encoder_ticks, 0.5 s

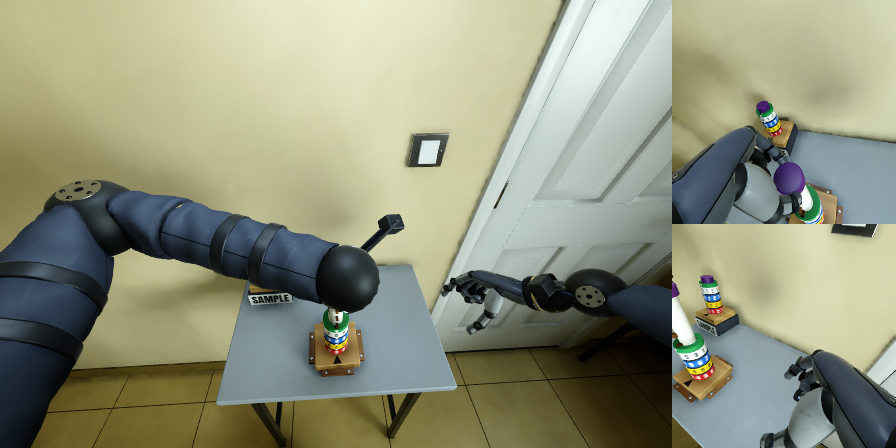R joints 16 90 -39 120 100 -27 14, 424 -285 186, -10 49 -87, 98 22 1, 51, tips 15 2 124, 15 92 125, 6 44 75, -10 40 66, -21 39 59. L joints 94 11 -95 121 58 -108 152, 443 -19 271, 21 -25 -95, -77 -64 0, 22, tips 16 -21 124, 15 -70 125, 6 -45 63, -10 -42 56, -22 -42 51. Torso joints 739. Base. Camera 135 -5 681, 76 -4 -64, -6 -100 0
2233,3074,1608,3419,3189,1744,2211,51,15,2,124,15,92,125,6,44,75,-10,40,66,-21,39,59,3121,2177,965,3425,2703,821,3774,22,16,-21,124,15,-70,125,6,-45,63,-10,-42,56,-22,-42,51,739,0,0,2048

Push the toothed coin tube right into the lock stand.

2232,3074,1608,3419,3191,1744,2210,51,15,2,124,15,92,125,6,44,75,-10,40,66,-21,39,59,3095,2179,937,3426,2664,838,3778,6,17,-41,119,18,-52,120,6,-45,63,-11,-42,57,-21,-41,51,739,0,0,2048
